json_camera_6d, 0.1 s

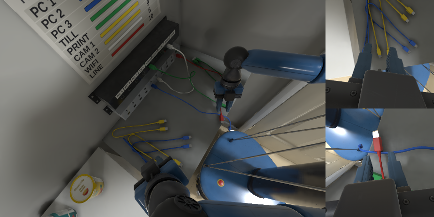R 259 -2 637, 9 72 69, -99 0 13, 28. L -21 151 386, -18 4 98, 79 -59 17, 28. Base. Camera 1464, -13 -42 -90
{"right": {"position": [0.259, -0.002, 0.637], "rotation": [-0.096, 0.691, -0.716, -0.991, -0.003, 0.130], "gripper": 0.028}, "left": {"position": [-0.021, 0.151, 0.386], "rotation": [-0.583, -0.809, -0.077, 0.792, -0.587, 0.168], "gripper": 0.028}, "base": [0.000, 0.000, 0.000]}

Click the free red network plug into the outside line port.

{"right": {"position": [0.261, 0.014, 0.641], "rotation": [-0.090, 0.732, -0.676, -0.994, -0.027, 0.102], "gripper": 0.021}, "left": {"position": [-0.022, 0.151, 0.386], "rotation": [-0.584, -0.809, -0.076, 0.792, -0.587, 0.168], "gripper": 0.028}, "base": [0.000, 0.000, 0.000]}
